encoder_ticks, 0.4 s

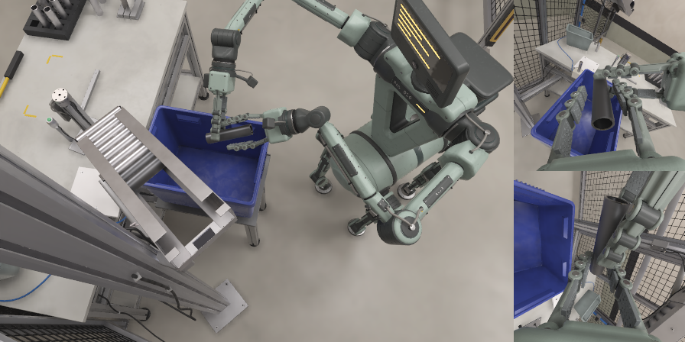R joints 122 61 -101 95 -62 54 -100, 652 -205 1086, 55 57 -61, 47 39 79, 29. L joints 94 13 -69 100 -134 69 90, 627 -173 1094, 74 -54 -41, -27 -79 55, 52. Torso joints 282. Camera 818 284 2049, -18 -32 -93, -82 56 -3
3441,2744,895,3125,1347,2668,906,29,3115,2195,1265,3186,526,2829,3076,52,282

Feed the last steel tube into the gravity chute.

3441,2745,896,3125,1349,2668,906,0,3116,2194,1265,3185,526,2830,3076,12,282
